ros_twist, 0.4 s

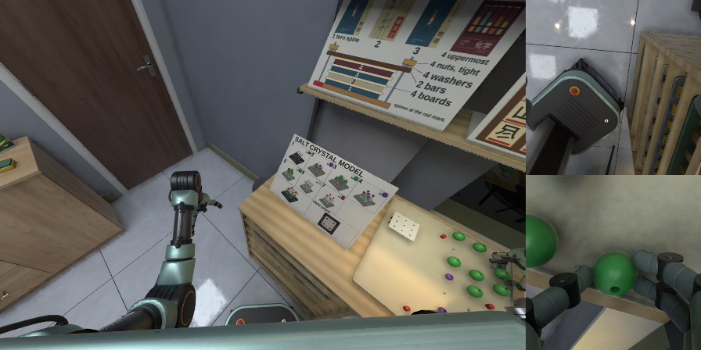R 234 -850 810, -7 -25 -97, 97 -25 0, 30, tips 0 -24 146, 12 23 147, -12 23 147. L 475 213 846, 0 0 -100, 73 -68 0, 126, tips 0 75 145, 12 -74 147, -12 -74 147. Base. Camera 130 -6 1499, 65 -3 -76, -4 -100 0

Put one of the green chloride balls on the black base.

right_twist: {linear: {x: -0.001, y: 0.000, z: 0.017}, angular: {x: 0.00, y: 0.00, z: 0.00}}
right_gripper: {position: 0.014}
right_thumb: {thumb_x: 0.000, thumb_y: 0.014, thumb_z: -0.003}
right_index: {index_x: 0.000, index_y: -0.008, index_z: -0.001}
right_middle: {middle_x: 0.000, middle_y: 0.003, middle_z: -0.001}
left_twist: {linear: {x: 0.000, y: 0.000, z: 0.000}, angular: {x: 0.00, y: 0.00, z: 0.00}}
left_gripper: {position: 0.126}
left_thumb: {thumb_x: 0.000, thumb_y: 0.000, thumb_z: 0.000}
left_index: {index_x: 0.000, index_y: 0.000, index_z: 0.000}
left_middle: {middle_x: 0.000, middle_y: 0.000, middle_z: 0.000}
cmd_vel: {linear: {x: 0.000, y: 0.000}, angular: {z: 0.000}}
